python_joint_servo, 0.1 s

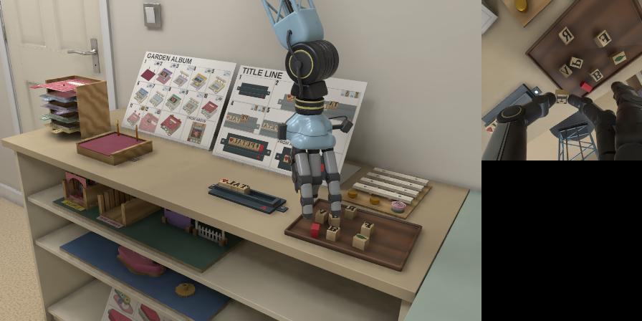R joints -18 84 -31 96 89 30 36, 654 -82 887, 1 -1 -100, -35 -94 0, 20, tips 0 -23 175, 30 98 175, 0 20 177, -30 96 175. Torso joints 900. Camera 34 -736 1302, 53 77 -37, 83 -56 2
arm.servo_j([-0.319, 1.460, -0.545, 1.680, 1.552, 0.531, 0.633])
arm.gripper.move(0.020)
arm.move_thumb(0.000, -0.023, 0.175)
arm.move_index(0.030, 0.098, 0.175)
arm.move_middle(0.000, 0.020, 0.177)
arm.move_ring(-0.030, 0.096, 0.175)
torso.move(0.900)

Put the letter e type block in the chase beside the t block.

arm.servo_j([-0.392, 1.445, -0.512, 1.709, 1.567, 0.508, 0.995])
arm.gripper.move(0.005)
arm.move_thumb(0.000, -0.009, 0.170)
arm.move_index(0.030, 0.098, 0.176)
arm.move_middle(0.000, -0.001, 0.168)
arm.move_ring(-0.030, 0.095, 0.176)
torso.move(0.896)
